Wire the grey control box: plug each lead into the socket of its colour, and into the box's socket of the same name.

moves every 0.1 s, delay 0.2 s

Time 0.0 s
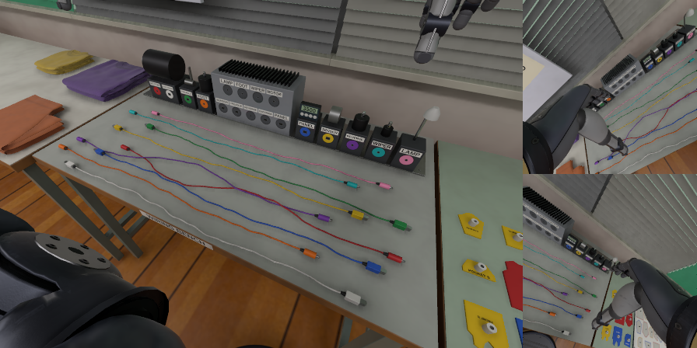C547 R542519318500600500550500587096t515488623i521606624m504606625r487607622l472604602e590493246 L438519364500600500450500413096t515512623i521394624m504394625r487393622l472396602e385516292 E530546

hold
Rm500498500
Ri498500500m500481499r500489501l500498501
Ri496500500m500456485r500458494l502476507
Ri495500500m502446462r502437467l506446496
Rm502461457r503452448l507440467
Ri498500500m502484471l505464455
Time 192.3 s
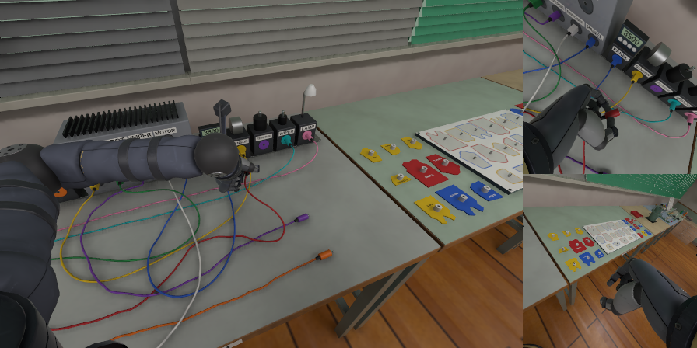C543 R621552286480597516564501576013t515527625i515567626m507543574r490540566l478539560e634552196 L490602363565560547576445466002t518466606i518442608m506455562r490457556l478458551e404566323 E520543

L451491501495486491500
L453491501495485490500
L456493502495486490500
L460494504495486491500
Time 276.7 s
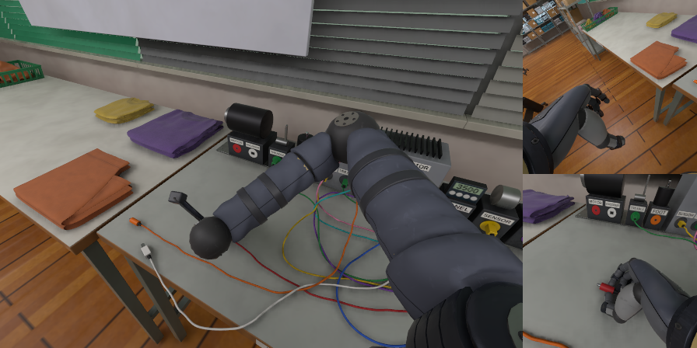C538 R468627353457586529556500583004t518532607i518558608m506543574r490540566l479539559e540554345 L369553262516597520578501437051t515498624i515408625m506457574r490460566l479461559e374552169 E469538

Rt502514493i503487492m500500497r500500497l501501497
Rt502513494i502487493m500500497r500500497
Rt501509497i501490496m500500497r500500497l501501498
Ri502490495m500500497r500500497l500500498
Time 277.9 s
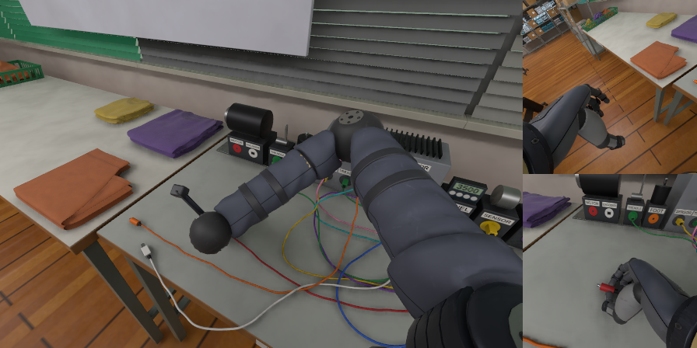C538 R468624355454583530562505579002t517534606i518558608m506545564r490541557l478542551e543553345 L369553262516597520578501437051t515498624i515408625m506457574r490460566l479461559e374552169 E469538

R500489517497514512500m500500499r500502499
R500490520497514512500
R500490523496513512500
R499491525497513511500
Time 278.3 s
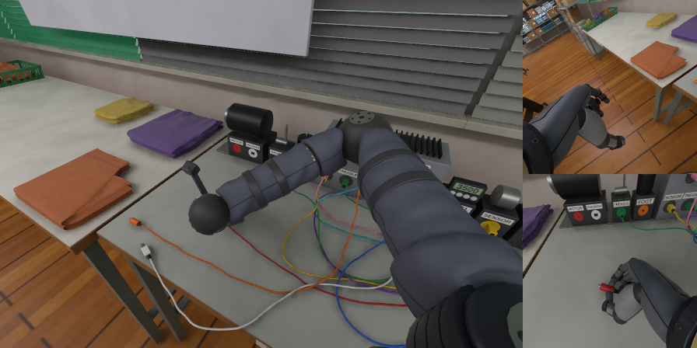C538 R467619361447577536573519566002t517534606i518558608m506545563r490543556l478542551e546554345 L369553262516597520578501437051t515498624i515408625m506457574r490460566l479461559e374552169 E469538

R499491527497513511500
R499492529497513512500
R500492530497513512500
R500493531497513512500t501510495i502488494
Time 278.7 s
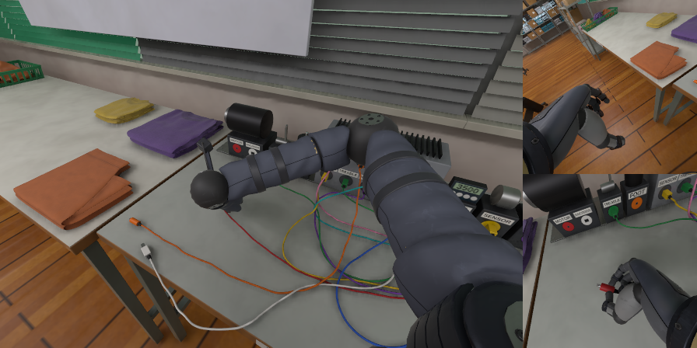C538 R467615373442569543579535549002t517534606i518558608m506545563r490543556l478542551e549555345 L369553262516597520578501437051t515498624i515408625m506457574r490460566l479461559e374552169 E469538

R499493532497513512500
R499495532497514512500
R500495533497514512500e497502501
R500497533497513512500e497501500
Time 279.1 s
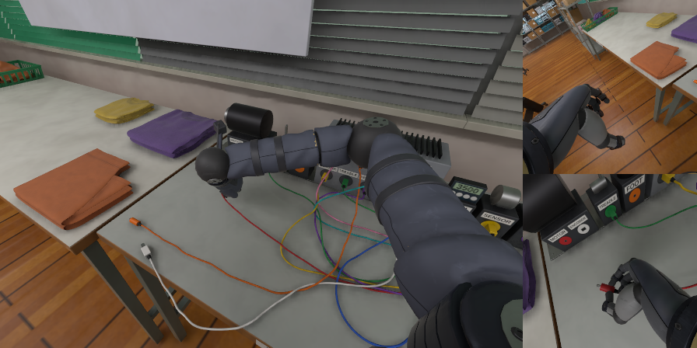C538 R467612387440561552580552531002t517534606i518558608m506545563r490543556l478542551e551556345 L369553262516597520578501437051t515498624i515408625m506457574r490460566l479461559e374552169 E469538

R500497532497513512500
R500499531497513511500
R500500531497513511500
R501501530497513512500
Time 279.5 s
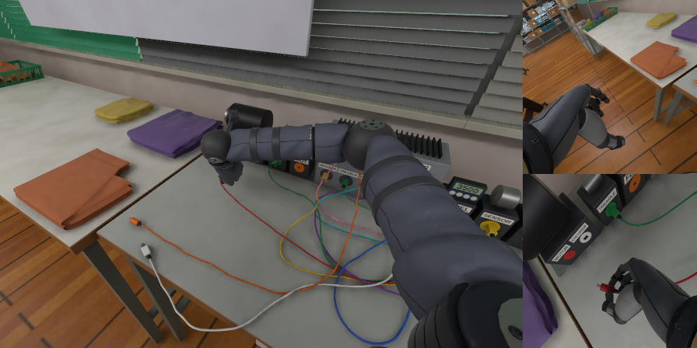C538 R467610401442553561573567512002t517534606i518558608m506545563r490543556l478542551e549558345 L369553262516597520578501437051t515498624i515408625m506457574r490460566l479461559e374552169 E469538

R501502528497513512500
R502504526497513512500
R503505524497513512500
R503508521497514512500
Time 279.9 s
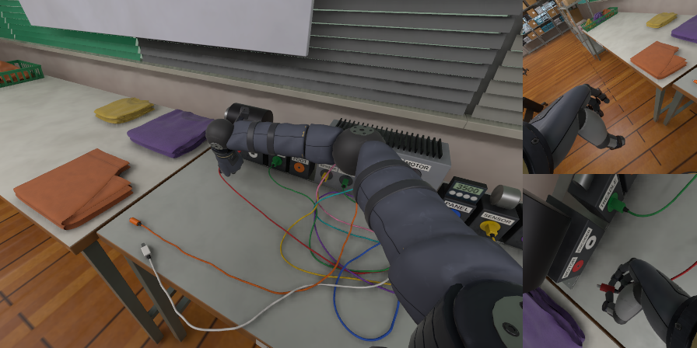C538 R467611414446546570561579495002t517534606i518558608m506545563r490543556l478542551e545561345 L369553262516597520578501437051t515498624i515408625m506457574r490460566l479461559e374552169 E469538

R503509520497513511500
R503510517497511509500
R505510513498508507500
R504506509499504504500
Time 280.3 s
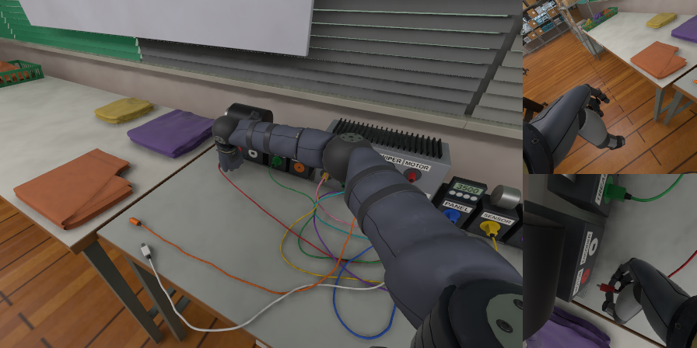C538 R469615425454541579543588479002t517534606i518558608m506545563r490543556l478542551e540565344 L369553262516597520578501437051t515498624i515408625m506457574r490460566l479461559e374552169 E469538

R503502506
hold
R501499501
hold
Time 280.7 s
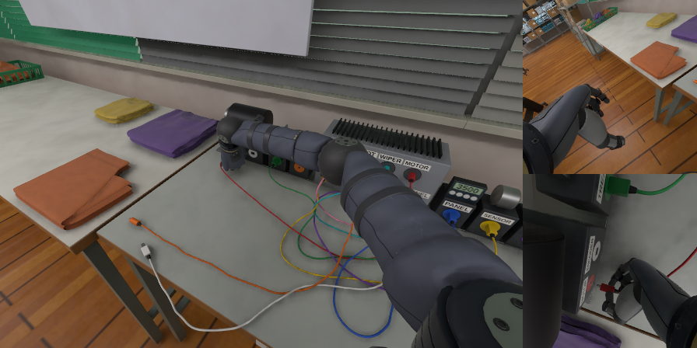C538 R470616428455540580539589477002t517534606i518558608m506545563r490543556l478542551e539566344 L369553262516597520578501437051t515498624i515408625m506457574r490460566l479461559e374552169 E469538

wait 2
R501500503500502500500t502509496i502489494
R503500505500503501500t502508497i502491495
R503500505t501507497
R503501505500501500500t501506497i502492496
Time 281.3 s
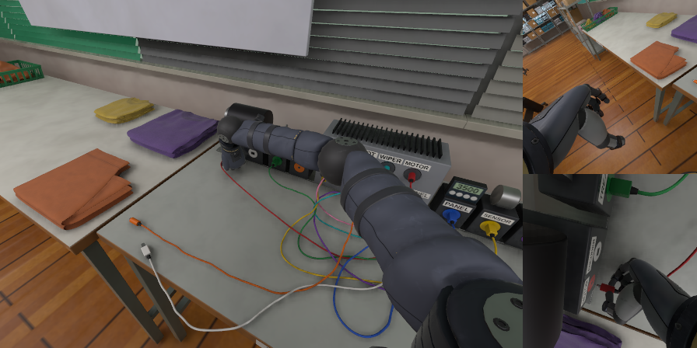C538 R471616428456540580539589477002t517534606i518558608m506545563r490543556l478542551e538566344 L369553262516597520578501437051t515498624i515408625m506457574r490460566l479461559e374552169 E469538

R502500504i501492496
R502500503
R502499504t501505498i501493497
R503499504
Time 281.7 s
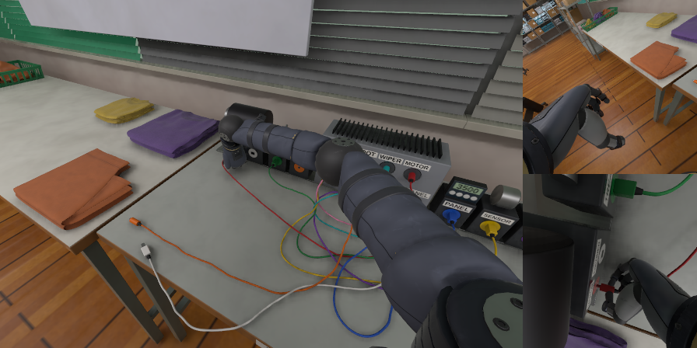C538 R472616431457540581538589476003t517534606i519558609m506545563r490543556l478542551e537566344 L369553262516597520578501437051t515498624i515408625m506457574r490460566l479461559e374552169 E469538

R503500504t501506497i501492496
Rt501508496i501491495
Ri502490494
Rt502509496i502489494
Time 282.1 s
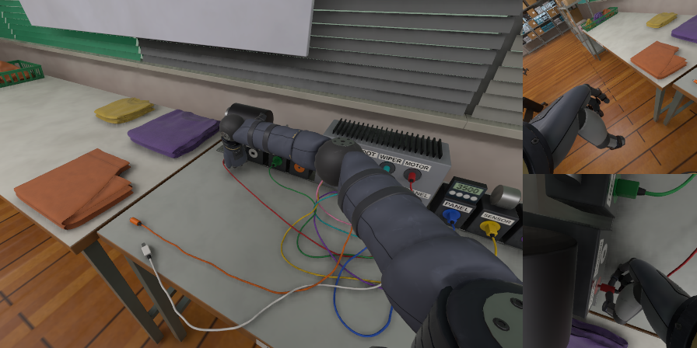C538 R472616431457540581538589476003t517534606i519558609m506545563r490543556l478542551e537567344 L369553262516597520578501437051t515498624i515408625m506457574r490460566l479461559e374552169 E469538

Rt502510495i502488494
Rt502511495
hold
Ri502488493
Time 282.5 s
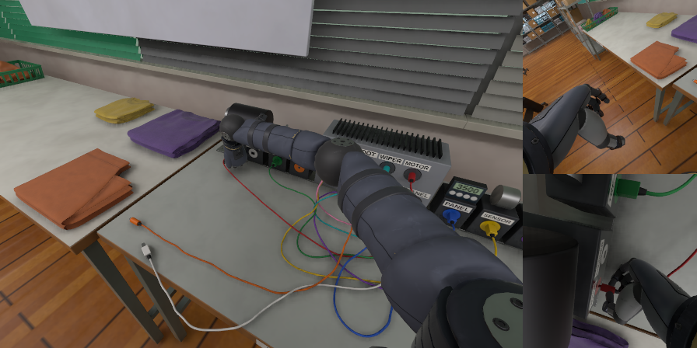C538 R473616432457540581538589476002t516534606i518558608m506545563r490543556l478542551e537567344 L369553262516597520578501437051t515498624i515408625m506457574r490460566l479461559e374552169 E469538

Rt503513493i503485491m500500501r500500501
R503499504499501500500t504521487i505479485r500499501l500500501
R504499505499501501500t505526482i506475480
R506498507499501501500
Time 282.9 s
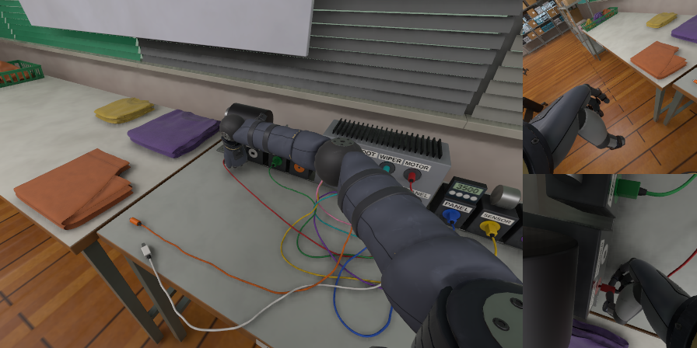C538 R473616432457540581538589476002t516534606i518557608m506545563r490543556l478542551e537567344 L369553262516597520578501437051t515498624i515408625m506457574r490460566l479461559e374552169 E469538

R508498508499501501500i506474480r500501499
R509498509498501501500m500500499l501500499
R510498511
R509498510499502500500
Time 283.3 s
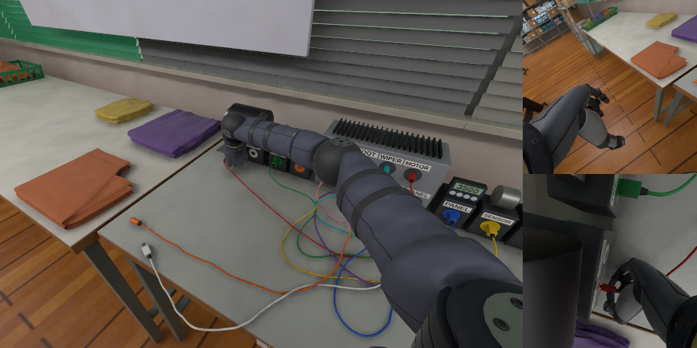C538 R473616433457541580537589474001t515535605i518558608m506545563r490543556l478542551e537567344 L369554262516597520578501437051t515498624i515408625m506457574r490460566l479461559e374552169 E469538

R510498511499502500500
hold
R510499510
L502499503
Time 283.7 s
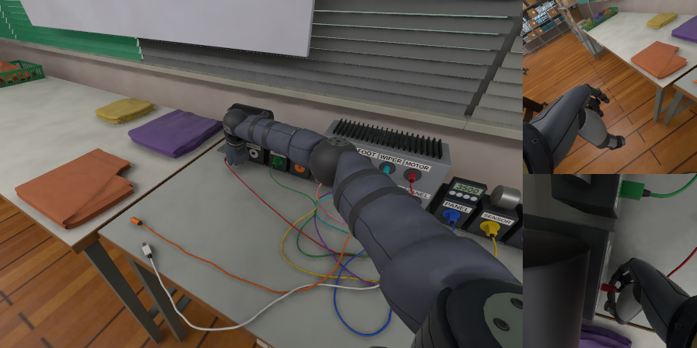C538 R474616434458543580536589471001t514536605i518559608m506545563r490543556l478542551e535566345 L369554262516597521578501437051t515498624i515408625m506457574r490460566l479461559e375552170 E469538

hold
hold
R506499506t506518489i505479486m500500503r500499502l500499501
R501498502t505505497i502493495m500499506r500499504l501499503
R500498501t504495502i500504499m500501508r500496507l501498507
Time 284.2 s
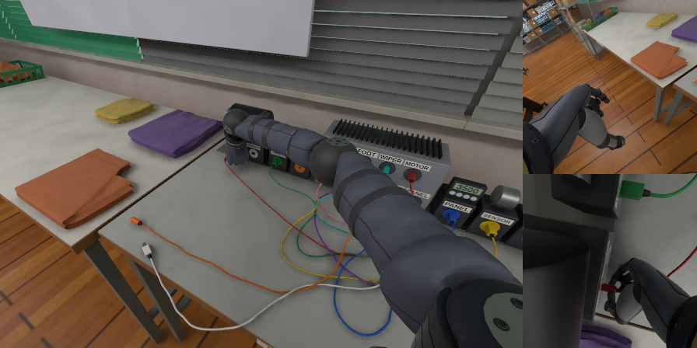C538 R474616434458543580536589471001t514536605i518559608m506545563r490543556l478542551e535566345 L369554262516597521578501437051t515498624i515408625m506457574r490460566l479461559e374552170 E469538

Rt503493503i499506500m500500506r500498507l500499505
Rt502493503i499505500m500500506r500499505l500499504
R498499500t500497500m500499504r500501503l500500504 L500500498
R497500499t500500499i500500499m500500502r500500502l500500503
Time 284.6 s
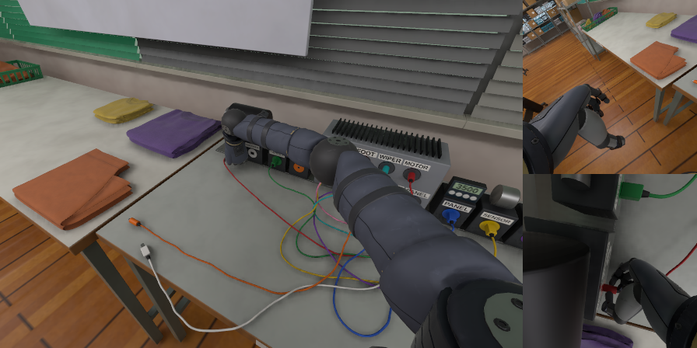C538 R474615433459543581536589471007t518532607i518562608m506545571r490540563l479540557e535566344 L369553262516597520578501437051t515498624i515408625m506457574r490460566l479461559e374552169 E469538

Ri500499500l500500502
R500500499t500499499i500501500
R503496493m500500501
R506492486500499500500t499498500i499502500
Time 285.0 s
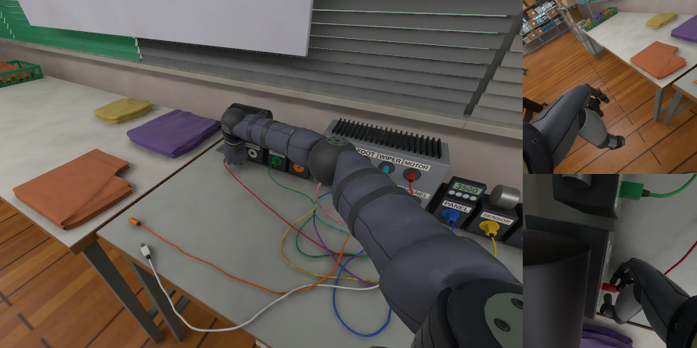C538 R473615433459543580536589471010t518529607i518565608m506544574r490540566l479539560e534566344 L369553261516597520578501437051t515498624i515408625m506457574r490460566l479461559e374552169 E469538

R505488482501496497500 L501500500
R499487481502493494500i500501500
R492488481503489491500l500500499 L500500501
R489491480504487489500
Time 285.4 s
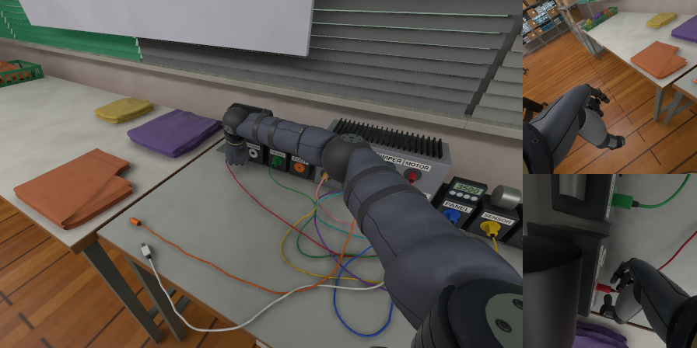C538 R474611427457543579539588473013t517527607i517567608m506544575r490540566l479539560e543563345 L369553261516597520578501437051t515498624i515408625m506457574r490460566l479461559e374552169 E469538

R487493478504486489500
R484494476504486489500
R481496474504486489500
R478497473504485489500
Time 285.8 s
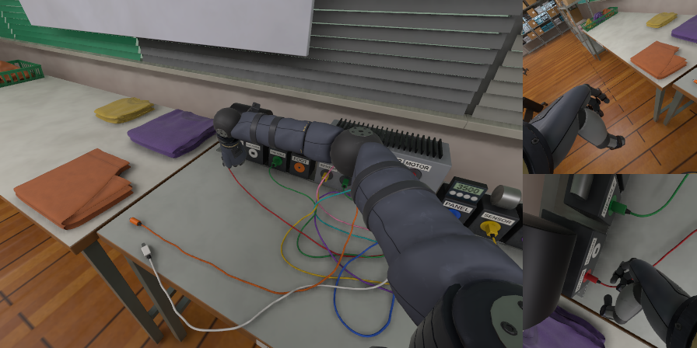C538 R470608419450546573554583486013t517527607i517567608m506544575r490540566l479539560e545561345 L369554262516597520578500437051t515498624i515408625m506457574r490460566l479461559e374552169 E469538

R477498472504485488500
R476499471503486488500
R474500469503486489500
R474500469504486489500e482493499
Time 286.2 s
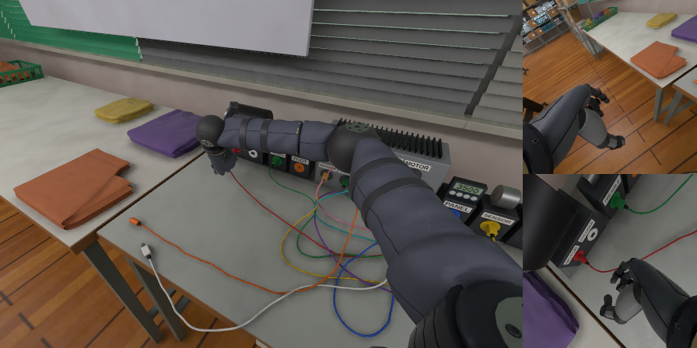C538 R461607407443551564569572504013t517527607i517567608m506544575r490540566l479539560e542559345 L369554262516597520578501437051t515498624i515408625m506457574r490460566l479461559e374552169 E469538

R473502469504486489500e480492497
R472503469504486489500
R471504469504486488500
R471503470504485488500
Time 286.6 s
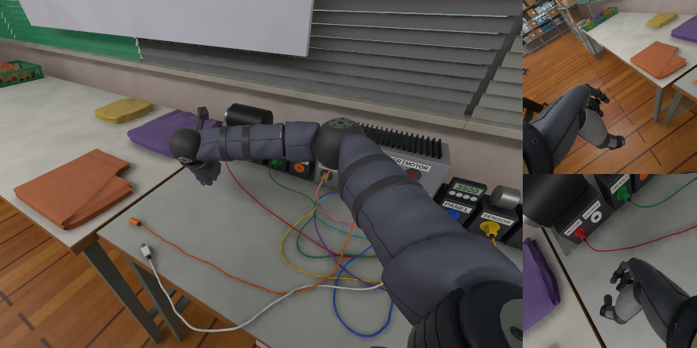C538 R449607393439557555577559524013t517527607i517567608m506544575r490540566l479539560e534556344 L369553262516597520578501437051t515498624i515408625m506457574r490460566l479461559e374552169 E469538

R472504470504485489500
R473505471504486489500
R474506473504486489500
R475506474503486489500
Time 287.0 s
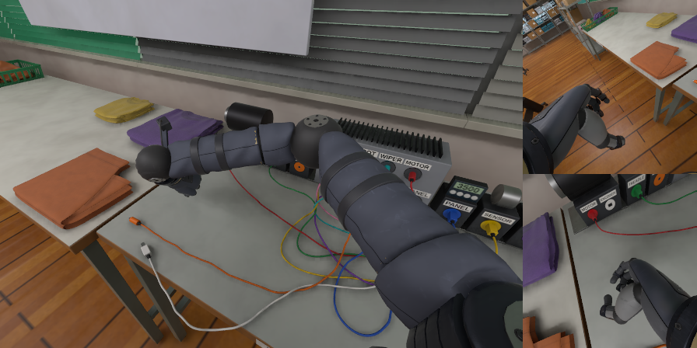C538 R437609380439565545579543544013t517527607i517567608m506544575r490540566l479539560e523554342 L369553262516597520578501437051t515498624i515408625m506457574r490460566l479461559e374552169 E469538

R476506476503486489500
R477506477504486489500
R479506479504485489500
R482506482504485488500
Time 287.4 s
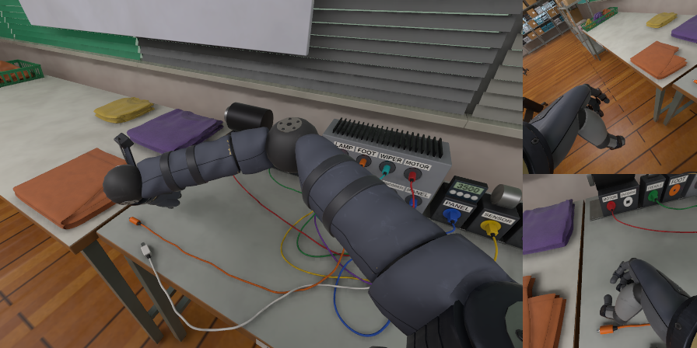C538 R426612368442573536573527562013t517527607i517567608m506544575r490540566l479539560e512553338 L369553262516597520578501437051t515498624i515408625m506457574r490460566l479461559e374552169 E469538

R485506485504486488500
R487506487504486489500
R490507491504487490500
R492507494503488491500
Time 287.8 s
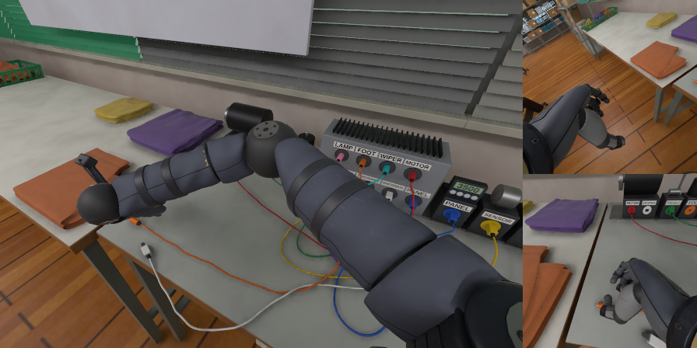C538 R418615360449581529561511578013t517527607i517567608m506544575r490540566l479539560e503553333 L369553262516597520578501437051t515498624i515408625m506457574r490460566l479461559e374552169 E469538

R496506496502493495500
R499505499
R501504500500500500500
hold
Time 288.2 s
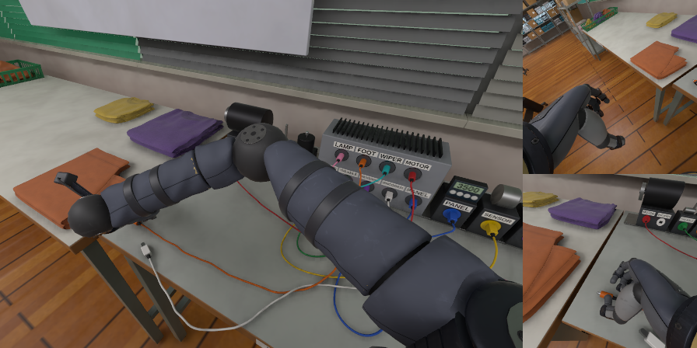C538 R415618356455586525548500588013t517527607i517567608m506544575r490540566l479539560e499553331 L369553262516597520578501437051t515498624i515408625m506457574r490460566l479461559e374552169 E469538

hold
R500500500
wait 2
R500506500 Le502496497
R500513500500499500500
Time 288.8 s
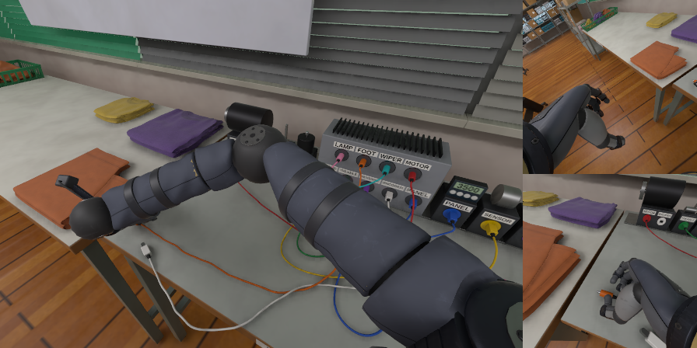C538 R415619357455586525548500588013t517527607i517567608m506544575r490540566l479539560e499553331 L369553262516597520578501437051t515498624i515408625m506457574r490460566l479461559e374552169 E469538

R500515499
R500513499
R500509500
R500507500
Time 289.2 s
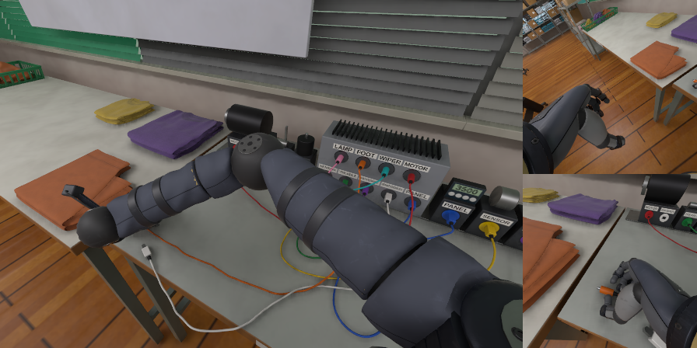C538 R415626356455586525548500588013t517527607i517567608m506544575r490540566l479539560e499557331 L369554262516597520578501437051t515498624i515408625m506457574r490460566l479461559e374552169 E469538

hold
hold
Rt500504500i500496500
Rt500505500i500495500
